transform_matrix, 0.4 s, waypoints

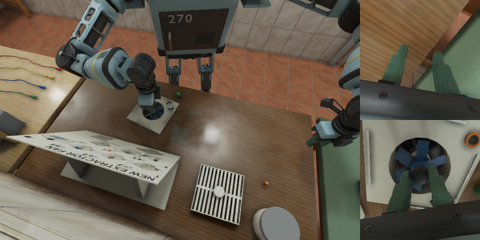R 387 -179 79, 0 -1 -100, -100 9 0, 25. L 566 410 73, 0 0 -100, 0 100 0, 36. Base. Camera 787 -61 668, -49 -1 -87, 3 100 -3
right matrix: -0.091 -0.996 -0.005 0.387 -0.996 0.091 -0.010 -0.179 0.011 0.004 -1.000 0.079; gripper: 0.025
left matrix: -1.000 0.001 0.001 0.566 0.001 1.000 0.004 0.410 -0.001 0.004 -1.000 0.073; gripper: 0.036
base: 0.000 0.000 0.000

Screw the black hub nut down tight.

right matrix: -0.091 -0.996 -0.008 0.386 -0.996 0.091 -0.018 -0.180 0.019 0.006 -1.000 0.076; gripper: 0.039
left matrix: -1.000 0.001 0.001 0.566 0.001 1.000 0.005 0.409 0.000 0.005 -1.000 0.073
